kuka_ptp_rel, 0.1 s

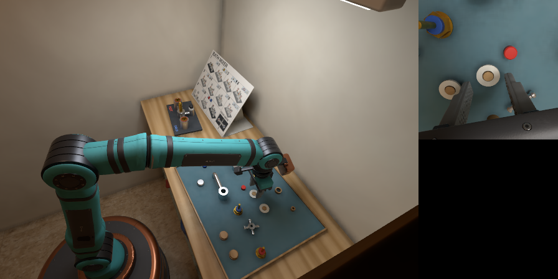R joints 30 10 95 0 75 -4, 661 -346 54, 0 0 -100, 43 90 0, 47. Camera 214 -563 825, 46 51 -73, 74 -67 0

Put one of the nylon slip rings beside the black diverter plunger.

PTP_REL {A1 -0.01, A2 0.08, A3 0.61, A4 0.00, A5 -0.69, A6 0.01}
